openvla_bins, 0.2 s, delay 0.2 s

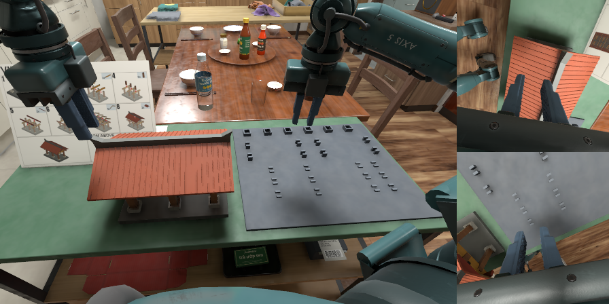R 167 -75 487, 0 73 68, 98 13 -14, 21. L -244 -44 374, 0 73 69, -8 -68 72, 24. Base. Head -26 43. Camera 498, 0 -73 -68

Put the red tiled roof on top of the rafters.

128 128 128 128 128 128 49 127 128 127 128 128 128 57 128 128 128 128 128
